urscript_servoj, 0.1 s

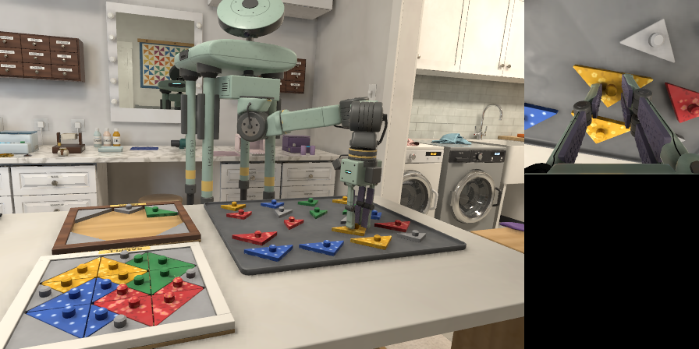R joints -45 101 92 90 79 88 131, 782 -3 36, 0 0 -100, -8 100 0, 26. Torso joints 606. Base. Camera 1373 -589 293, -86 47 -19, 47 88 4
servoj([-0.7835, 1.7583, 1.6122, 1.5720, 1.3866, 1.5325, 2.2811])
rq_move(200)
set_torso([0.606])
set_base([0.000, 0.000, 0.0000])

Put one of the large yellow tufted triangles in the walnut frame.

rq_move(255)
